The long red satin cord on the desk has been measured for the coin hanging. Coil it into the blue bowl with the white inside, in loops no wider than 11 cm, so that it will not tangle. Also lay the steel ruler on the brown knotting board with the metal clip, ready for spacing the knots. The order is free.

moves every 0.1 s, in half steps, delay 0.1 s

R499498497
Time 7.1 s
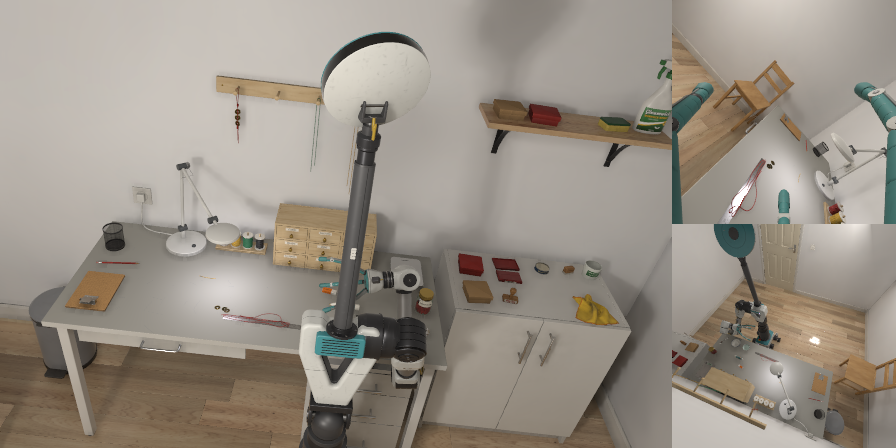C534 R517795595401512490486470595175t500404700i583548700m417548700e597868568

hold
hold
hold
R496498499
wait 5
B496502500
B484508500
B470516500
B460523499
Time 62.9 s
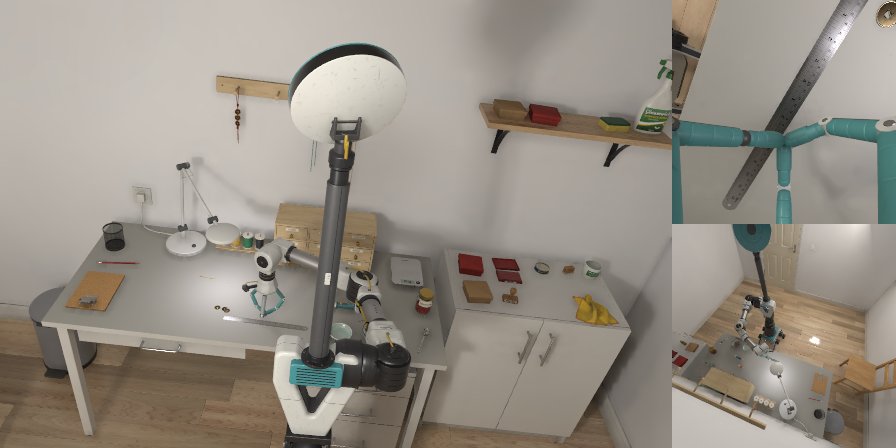C534 R467869625500600496508504600002t500493668i507504668m494504668e550794594

Rt500484500i515509500m485508500
hold
Rt500495500i505503500
hold
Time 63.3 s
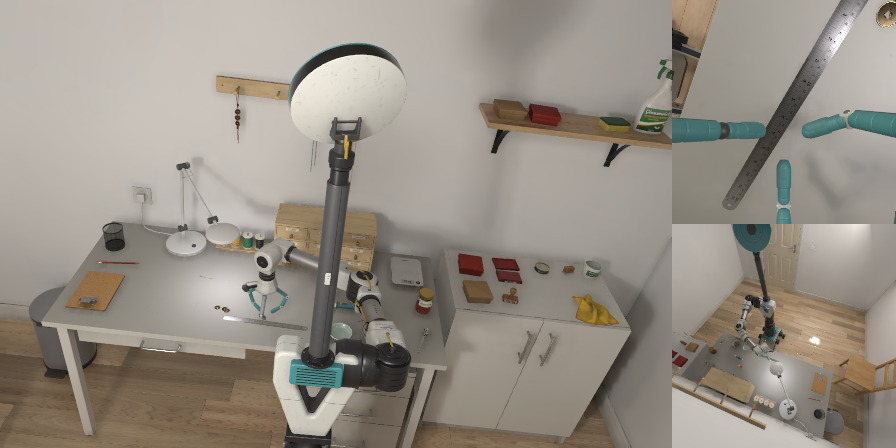C534 R467869625500600496508504600044t500472668i524514667m475514668e550794594

hold
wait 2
R499514497
R499530497503500499500
R499542497
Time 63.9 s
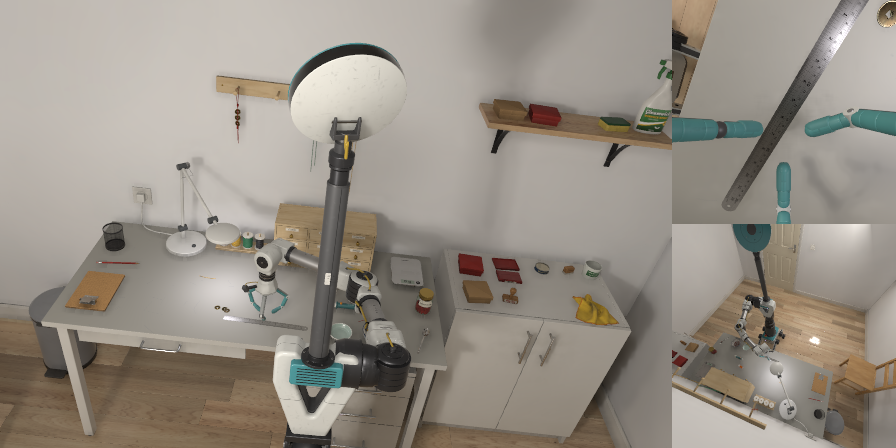C534 R467870625500600497508503600047t500470668i526515667m474515668e550794594

R499540497
R499534497
R499526497
R499522497
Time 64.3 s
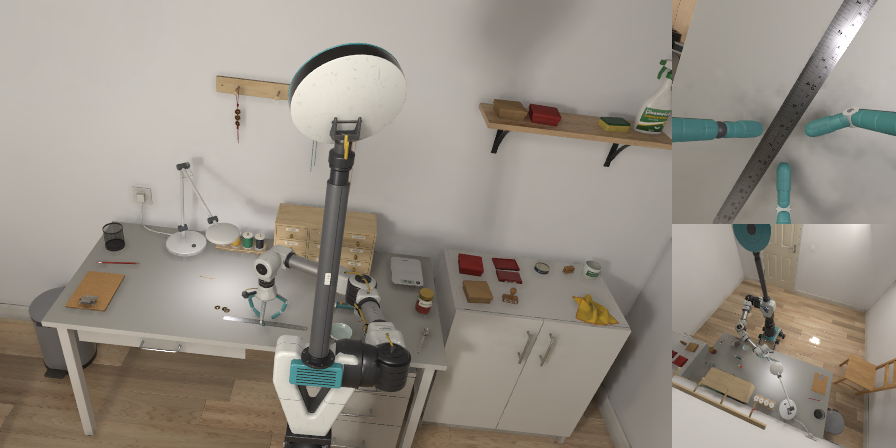C534 R467877625501600497508502600047t500470668i526515667m474515668e549798593

R498516499
R498510499
hold
Ri501500501
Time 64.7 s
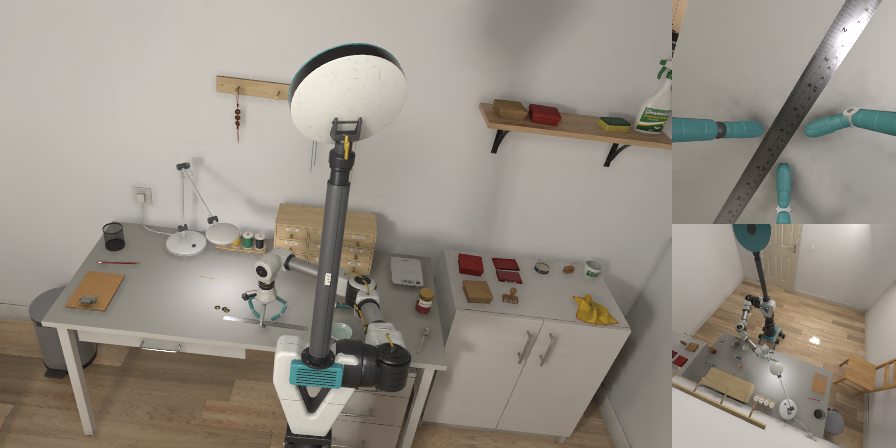C534 R467879625501600497508502600046t500470667i525515667m474514667e549799593

Rm500501501
hold
Ri501500502
Rt500504501i497498501m504498501
hold
Rt500504501i496498501m504498501
Rt500504501i496498501m504498501
